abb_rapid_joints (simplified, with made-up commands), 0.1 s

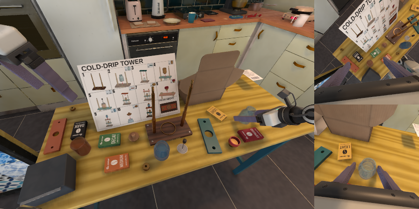R joints 82 65 -108 84 -76 26 -21, 606 -363 27, 57 31 -76, 49 -87 0, 83. L joints 141 75 -113 118 -72 97 27, 384 339 295, 20 -6 -98, -26 -96 0, 128. Torso joints 332. Base. Head 8 46. Camera 150 11 522, 69 10 -72, 14 -99 0
T_ROB_R: MoveAbsJ [82.3,65.1,-107.7,83.6,-76.0,26.0,-20.8], v10, fine, tool0;
T_ROB_R: g_MoveTo 83.2;
T_ROB_L: MoveAbsJ [141.5,75.4,-112.9,117.9,-71.7,97.4,27.3], v10, fine, tool0;
T_ROB_L: g_MoveTo 128.0;
Set_torso [332.2];
Set_base [0.0,0.0,0.0];
Set_head [8.0,46.0];

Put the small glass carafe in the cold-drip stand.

T_ROB_R: g_MoveTo 54.2;
Set_base [-0.3,0.0,0.0];
Set_head [7.9,46.0];
